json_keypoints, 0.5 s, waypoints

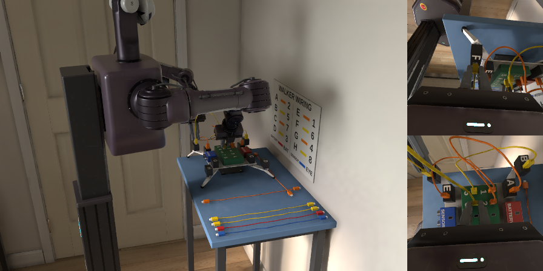R 468 183 105, 8 54 -84, 99 -15 0, 12. L 377 300 107, -8 -54 -84, 99 -15 1, 12. Base. Camera -182 -1215 789, 34 86 -38, 93 -37 -2
{"right": {"points": [457.6, 117.9, 205.9, 451.9, 185.2, 105.4, 483.4, 180.5, 105.5]}, "left": {"points": [386.1, 365.1, 207.3, 392.5, 297.5, 107.0, 361.0, 302.3, 106.9]}, "base": [0.0, 0.0, 0.000]}

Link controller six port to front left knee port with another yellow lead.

{"right": {"points": [458.3, 118.3, 194.0, 458.0, 184.4, 93.3, 477.7, 181.4, 93.3]}, "left": {"points": [386.4, 364.8, 197.8, 386.8, 298.5, 97.4, 367.0, 301.4, 97.3]}, "base": [0.6, 0.5, 0.001]}
